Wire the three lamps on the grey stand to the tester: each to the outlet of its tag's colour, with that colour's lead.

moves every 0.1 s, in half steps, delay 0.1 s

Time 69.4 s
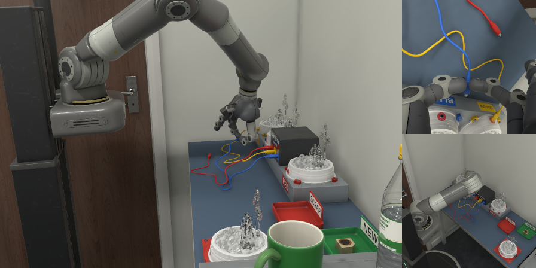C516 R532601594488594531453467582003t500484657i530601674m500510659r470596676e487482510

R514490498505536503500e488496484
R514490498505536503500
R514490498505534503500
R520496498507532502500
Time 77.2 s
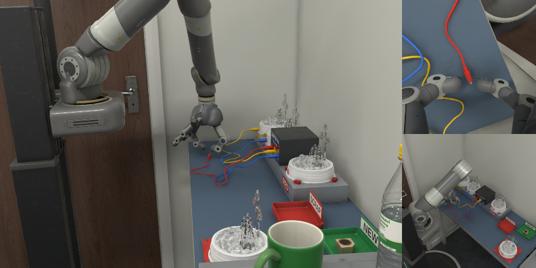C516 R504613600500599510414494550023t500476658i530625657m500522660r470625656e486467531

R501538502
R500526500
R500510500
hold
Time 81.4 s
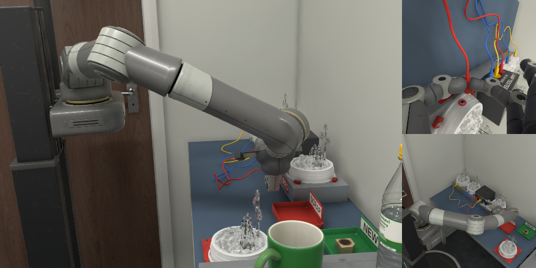C516 R545601518499561579497421561003t500484657i530594677m500510660r470595676e457514468

hold
R500498500499502498500
hold
R498500501500500500500
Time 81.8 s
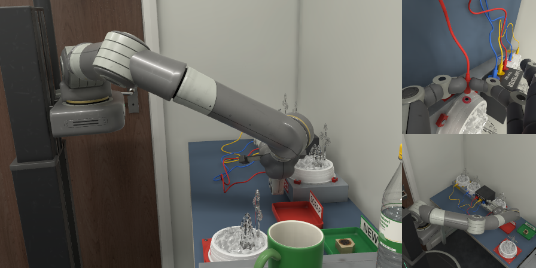C516 R547602518500562579498421562003t500484657i530594677m500510660r470595676e458516469

hold
R501500502
R511500501501502502500
R518502503500502503500
R517504504
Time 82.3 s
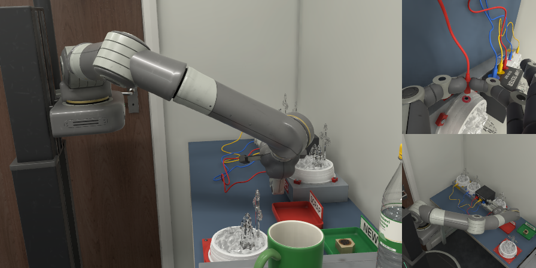C516 R548602518500561579498421561003t500484657i530594677m500510660r470595676e459516469

R512504508
R508506506
R507506505
R507502505
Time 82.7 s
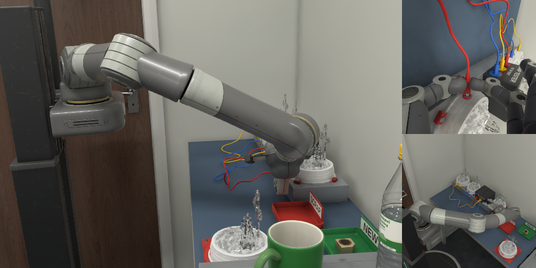C516 R551603519500562579499421561003t500484657i530594677m500510660r470595676e462517470

R507500502
R511500501
R517498501
R521498500
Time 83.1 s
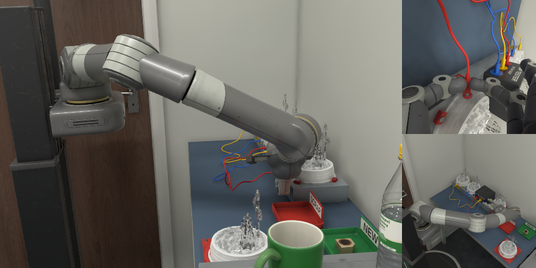C516 R552604520500561579499421561003t500484657i530594677m500510660r470595676e463518471

R523500499
R520500501
hold
hold
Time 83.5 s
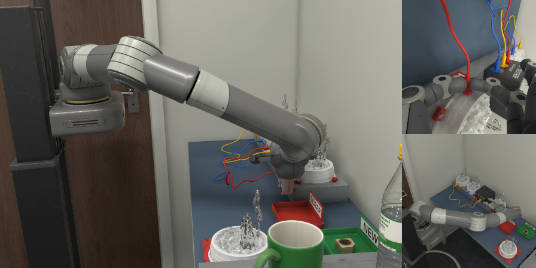C516 R554604520500562579499421562003t500484657i530594677m500510660r470595676e465519472

R510498499
R506498498e497508497
R502500499e495504497
R499500498e499500498
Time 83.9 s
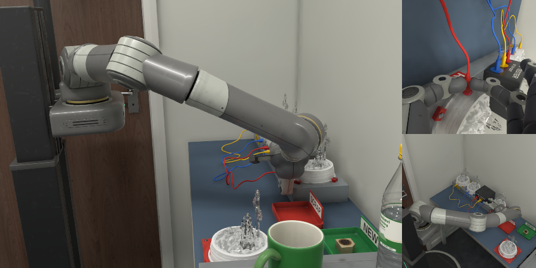C516 R554603520500562579499421562003t500484657i530594677m500510660r470595676e464519472

hold
hold
hold
Rt500511494m500480488
Rt500499500m500499500
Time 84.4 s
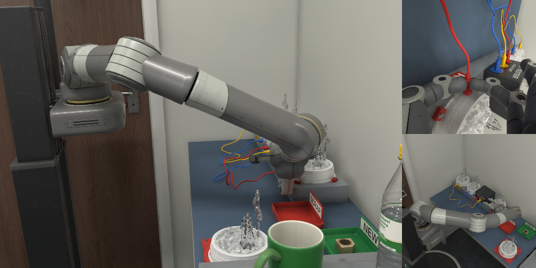C516 R553603520500562579499421562003t500484657i530594677m500510660r470595676e464519472

Rt500498500m500501500
Rt500497500m500502500
R501500502t500496499m500503499
Rt500493500i500509496m500509499r500509496
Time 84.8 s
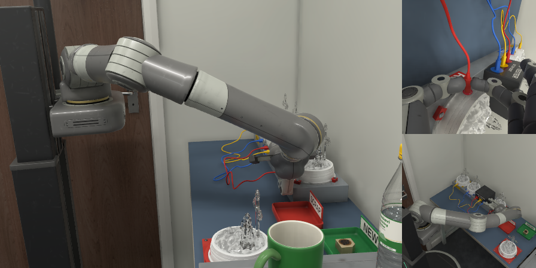C516 R553603519500562579499421562008t500482657i530594677m500513661r470595676e464519471

Rt500486502i500517491m500519499r500517491
Rt500490501i500523486m500514499r500517490
Ri500519487m500508500r500516489
Rr500514489
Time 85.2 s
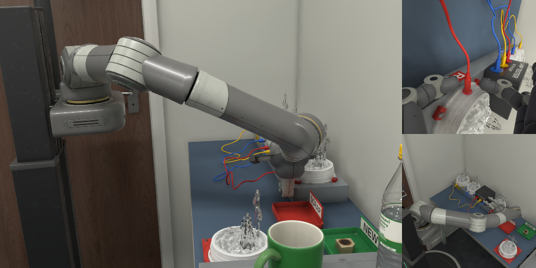C516 R554603520500562579499421562034t500471658i530614666m500528660r470611668e464519472

Ri500507494r500511492
Ri500504496r500507494
Ri500503497
Ri500503497
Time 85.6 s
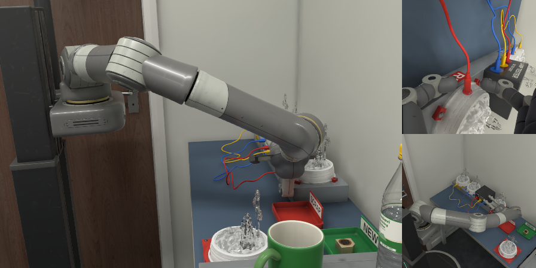C516 R554603520500562579499421562036t500469658i530621660m500529660r470622660e464519472

Ri500505496r500505496
Rr500505496
R495494494i500503497
R487482479
